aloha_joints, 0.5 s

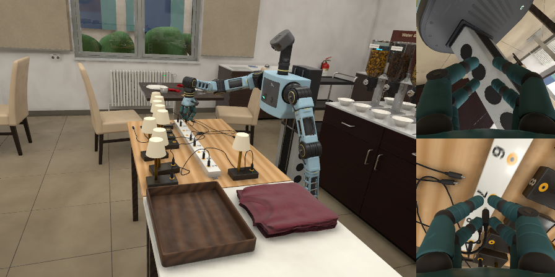R joints 68 31 -59 79 66 -104 15, 554 -187 916, 1 -1 -100, 91 41 0, 4, tips 18 -10 131, 19 10 131, -19 12 131, -19 -12 132. L joints -6 33 -97 33 7 50 -146, -26 224 473, -10 -77 -63, 66 -53 53, 17, tips 19 17 131, 19 -17 131, -19 -16 131, -19 17 131. Torso joints 667. Base. Camera 966 1540 1465, -29 -89 -36, -96 28 7
[-0.098, 0.581, -1.698, 0.579, 0.116, 0.880, -2.548, 0.15, 0.019, 0.017, 0.131, 0.019, -0.017, 0.131, -0.019, -0.016, 0.131, -0.019, 0.017, 0.131, 1.181, 0.538, -1.025, 1.372, 1.155, -1.814, 0.261, 0.04, 0.018, -0.010, 0.131, 0.019, 0.010, 0.131, -0.019, 0.012, 0.131, -0.019, -0.012, 0.132, 0.667, 0.000, 0.000, 0.000]

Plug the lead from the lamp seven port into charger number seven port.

[-0.098, 0.576, -1.698, 0.571, 0.116, 0.883, -2.547, 0.16, 0.019, 0.016, 0.131, 0.019, -0.017, 0.131, -0.019, -0.017, 0.131, -0.019, 0.017, 0.131, 1.225, 0.475, -1.197, 1.368, 0.974, -1.768, 0.265, 0.03, 0.018, -0.010, 0.132, 0.019, 0.010, 0.131, -0.019, -0.003, 0.125, -0.019, 0.004, 0.125, 0.667, 0.000, 0.000, 0.000]
